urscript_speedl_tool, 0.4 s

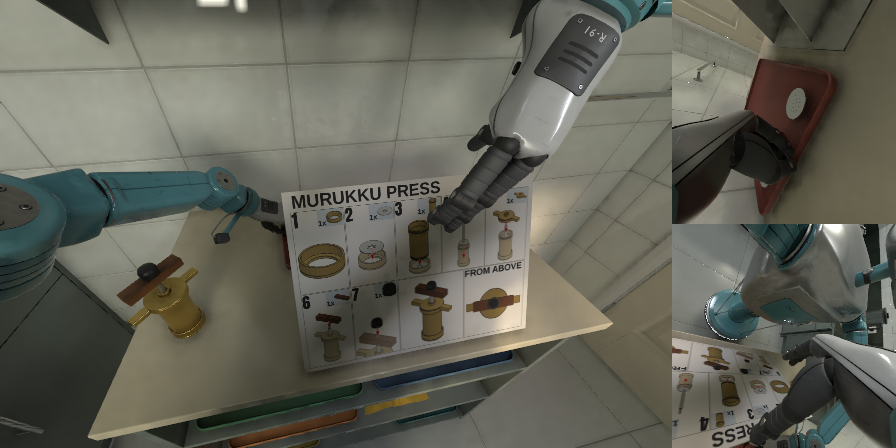R 137 130 232, -17 87 47, -49 34 -81, 96, tips 16 -12 123, 24 104 125, 6 106 126. L -147 434 489, -8 91 41, -98 -1 -18, 0, tips 15 -39 123, 23 -53 125, 6 -51 124. Base. Head -10 40. Camera 456, 0 64 77, 100 0 0

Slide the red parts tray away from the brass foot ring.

speedl(in_tool([0.000, 0.000, 0.000, 0.00, 0.00, 0.00]), a=5) # right
rq_move(0) # right
set_thumb([0.000, 0.000, 0.000]) # right
set_index([0.000, 0.000, 0.000]) # right
set_middle([0.000, 0.000, 0.000]) # right
speedl(in_tool([0.000, 0.000, 0.000, 0.00, 0.00, 0.00]), a=5) # left
rq_move(254) # left
set_thumb([0.000, 0.000, 0.000]) # left
set_index([0.000, 0.000, 0.000]) # left
set_middle([0.000, 0.000, 0.000]) # left
set_base([-0.002, -0.001, 0.002])
set_head([0.00, 0.00])
